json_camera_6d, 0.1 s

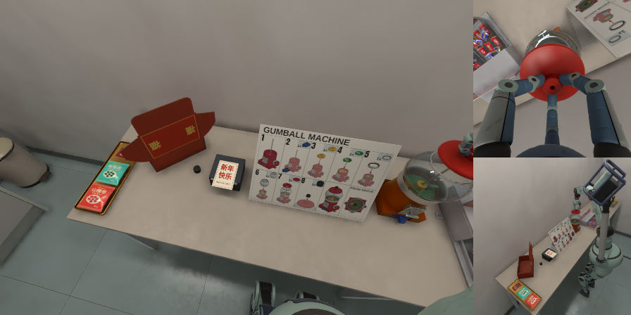R 605 -11 506, 0 56 83, -29 -79 54, 28, tips 0 -21 146, 19 11 146, -19 11 146. Base. Camera 736, 0 -56 -83
{"arm": {"position": [0.605, -0.011, 0.506], "rotation": [-0.956, 0.247, -0.162, -0.295, -0.791, 0.536], "gripper": 0.028, "thumb": [0.000, -0.021, 0.146], "index": [0.019, 0.011, 0.146], "middle": [-0.019, 0.011, 0.146]}, "base": [0.000, 0.000, 0.000]}

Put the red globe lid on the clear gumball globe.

{"arm": {"position": [0.605, -0.009, 0.510], "rotation": [-0.956, 0.247, -0.161, -0.295, -0.791, 0.536], "gripper": 0.013, "thumb": [0.000, -0.008, 0.140], "index": [0.003, -0.001, 0.137], "middle": [-0.003, 0.001, 0.138]}, "base": [0.000, 0.000, 0.000]}
